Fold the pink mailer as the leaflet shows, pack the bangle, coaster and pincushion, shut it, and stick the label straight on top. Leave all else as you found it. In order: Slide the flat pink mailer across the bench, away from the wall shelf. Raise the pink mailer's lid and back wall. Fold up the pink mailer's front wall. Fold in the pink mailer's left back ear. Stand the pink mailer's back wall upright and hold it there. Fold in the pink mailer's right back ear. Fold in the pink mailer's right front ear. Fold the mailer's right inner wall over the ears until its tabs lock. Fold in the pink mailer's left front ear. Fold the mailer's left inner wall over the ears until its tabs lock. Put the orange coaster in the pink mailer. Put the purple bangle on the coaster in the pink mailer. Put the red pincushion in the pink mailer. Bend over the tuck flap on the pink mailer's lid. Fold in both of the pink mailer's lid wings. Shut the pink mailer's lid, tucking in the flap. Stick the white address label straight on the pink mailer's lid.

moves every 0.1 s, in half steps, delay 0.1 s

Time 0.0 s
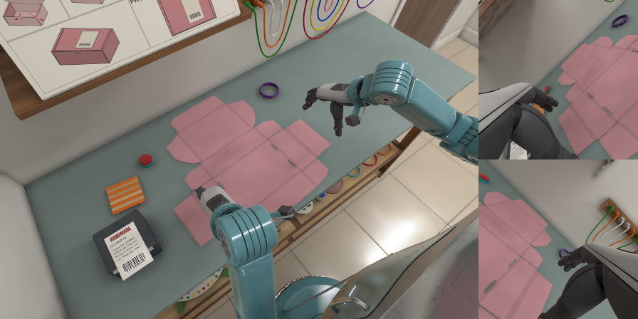C559 R555649371500600500440500580096t515488623i521606624m504606625e633636344 L491647302500600500560500420096t515512623i521394624m504394625e512656239

hold
B495497499
B484491498
B471483496
B464478494
B465479494
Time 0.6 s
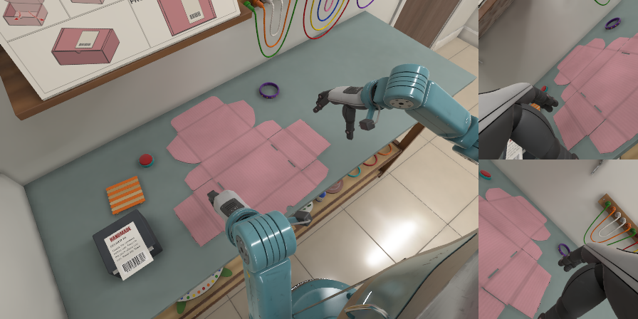C559 R565649368500600500440500580096t515488623i521606624m504606625e640636341 L500648299500600500560500420096t515512623i521394624m504394625e518656236

B475486496
hold
hold
hold
hold
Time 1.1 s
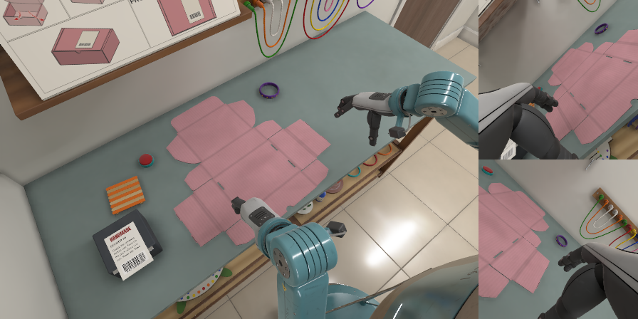C559 R575649364500600500441500581096t515488623i521606624m504606625e653636335 L509648296500600500559500419096t515512623i521394624m504394625e530656232

hold
hold
hold
hold
R498502502 L498502502m500501500
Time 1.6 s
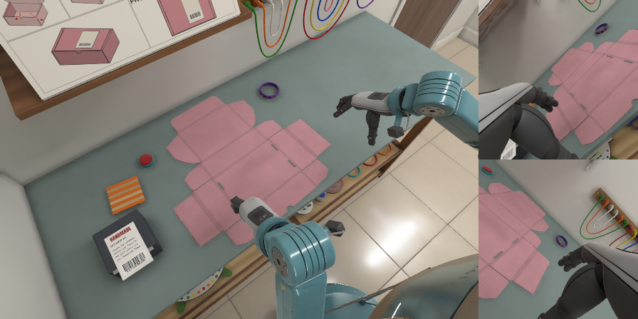C559 R575649364500600500441500581096t515488623i521606624m504606625e653636335 L509647296500600500559500419096t515512623i521394624m504394625e529656232

R484510512t500506501i500494501m500494500 L480510515t500494501i500506501m500506500e471496496
R465520525500498500500t500511501i500489501m500488500 L458520530500498500500t500489501i500511501m500512500e442490490
R451530535t500511501i500488501m500488500 L436532544t500489501i500512501m500512500e419480487
R444536544500496498500t500506500i500495500m500490500 L425538553500496498500t500495501i500502500m500501500e411472488
R438540547498496498500t500505500i500496500m500495500 L419540558500496498500t500483501i500510501m500504500e423470499
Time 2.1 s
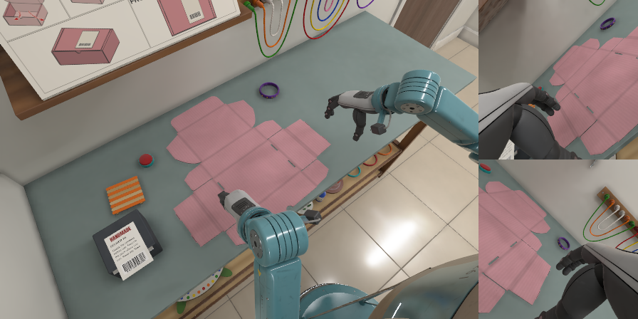C559 R568654370500600500440500580081t515499624i521594626m504595625e648637336 L500652303500600499560499420081t515501624i521406626m504405625e519654231

R434540550498496500500t500505500m500499500 L420540560500496498500t500496500i500504500m500504500e451474511
R436540548500496500500t500514501i500491501m500497500 L420542560t500489501i500508501
R440538547t500502500i500499500m500499500 L419540558500498500500t500505499i500497499m500501500
R445536540500496500500t500498500 L423540556500496500500t500496500i500502500m500502500
R453534535 L430536550t501486499i500509500m500506500
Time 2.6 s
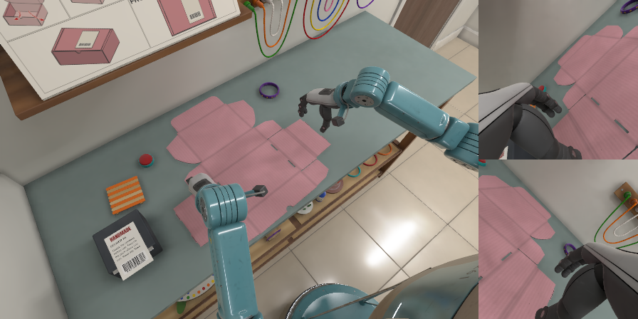C559 R552664382502600498438503578067t515507625i521589626m504590625e633635338 L479663318502600498562497422069t515493625i521411626m504408625e506647235

R466536527 L449536538t500501500i500501500m500502500
R477536520 L467538525500498502500t500507499i500496499m500499500
R487538510 L484544514i500493499
R496536503 L495542507
R500526500 L500528500
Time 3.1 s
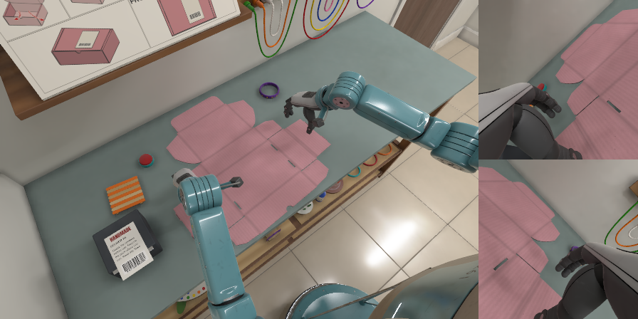C559 R545673388502600498437503578073t515503625i521591626m504591625e624634337 L469673325502600497564497423071t515495624i521410625m504410625e504643241

Lt500501500
L500502500
hold
hold
R500516500500498500500 L500516500
R498532500 L498534500502502498500
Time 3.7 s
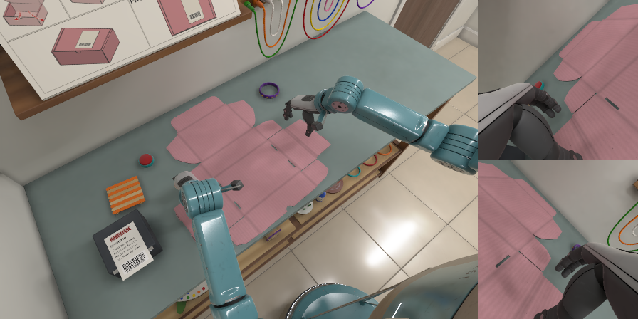C559 R545676388502600498437502577073t515503625i521591626m504591625e624635337 L469676325501600498564498423073t515497624i521410625m504409625e505644240

R498538498 L498540500
R500532500 L498532500
R500526500 L500524500
R500520500 L500520500e493500495
R500512500 L500514500e491498495
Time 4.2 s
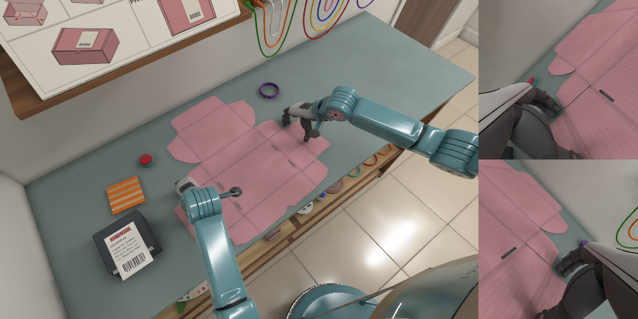C559 R544684388502600498436503577073t515503625i521591626m504591625e623636335 L469684325502600498563497422073t515497624i521410625m504409625e506645239

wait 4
R500506500 L500506498m499499500
R500508500m500501500 L500508498
Rt500501500 Lm499498500
R509508495 L507510495498500500500t499500500
R522510485 L519510489
R537510475498502500500 L531510479498502500500m500499501
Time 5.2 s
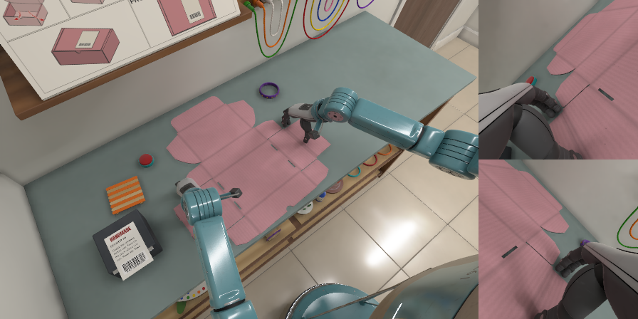C559 R545685387501600498436502577072t515504624i521591626m504591625e623637334 L469685325502600499563498422072t515496624i521410625m504409625e505645238

R548510469500504500500 L543510474500504500500t500503500m501500501
R555510464t499497499i500499500 L548510471
R559510461500504498500m500499500 L552512468t501503500m501503500
R561510459 L554512466498504498500t501503500
R562510457500504500500t499497500i500499500 L555510464t502503500m500504500
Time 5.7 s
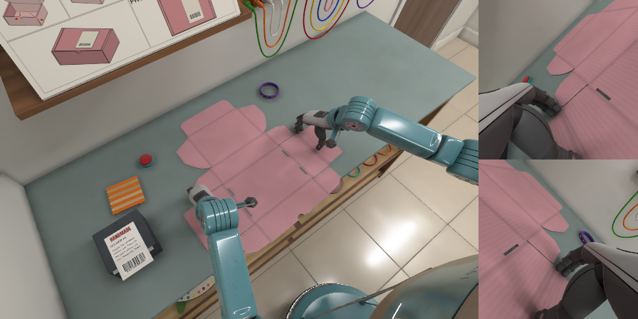C559 R556685380501600498438502578072t516504624i521591625m504592625e636642331 L478685320502600499562498421073t514496624i521409625m504407626e509649231

R561510459 L554510466498504500500
R557510461498504498500 L550510469t502503500
R551510464t499497500 L544510471498504498500
R544510469500502498500 L539510476t502502500m500502500
R533510477 L530510482
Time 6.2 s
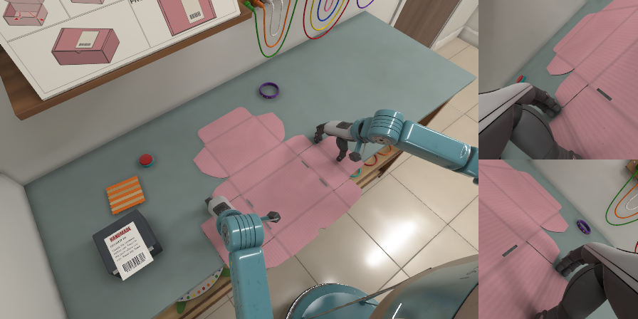C559 R569685370501600498440502580074t515503624i521590625m504592625e652645326 L491685312501600499559498419074t515498624i521409625m504409625e514654223

Rm500498501 L517510490
R507510495
Rt499499501 Lt501500500
hold
R504508497m500498500 L504506497t501503500i500497500m500499500
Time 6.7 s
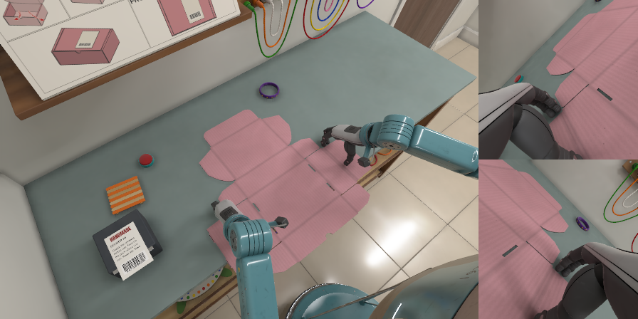C559 R573685367501600498441502580073t515502625i521590625m504592625e656645324 L494685310501600498559498419074t515498624i521409625m504409625e516654221

R502492498 L502484500500500498500t501510500i500491500m500493501
R499474496500496500500m499497500 L500464500501498496500t501516498i500487499m501486500
R495468491504488501500t500502500i500497500m500499500 L495456507505494489500t500512498i500489499m500485500
R493480477506480499500t501506500i500495500m500499500 L493468509505490479500t499505498m500491499
R488494457508468499500t501508500i500494500m500499500 L488478516508484469500t499501500i500497500
